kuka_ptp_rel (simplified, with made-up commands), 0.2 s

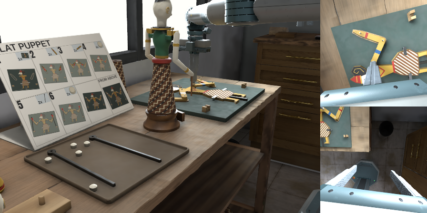R joints 107 33 -79 128 -66 97 -82, 416 -113 286, 0 0 -100, 0 -100 0, 128. L joints 86 37 -92 74 88 -84 -50, 725 292 62, 1 0 -100, -100 -5 -1, 0. Torso joints 613. Base. Camera -19 1401 365, 61 -73 -31, -77 -64 0

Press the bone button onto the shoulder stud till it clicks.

L: PTP_REL {A1 -0.39, A2 -0.13, A3 -0.03, A4 -0.23, A5 -0.21, A6 0.34, A7 -0.07}
L: GRIP(0.1)
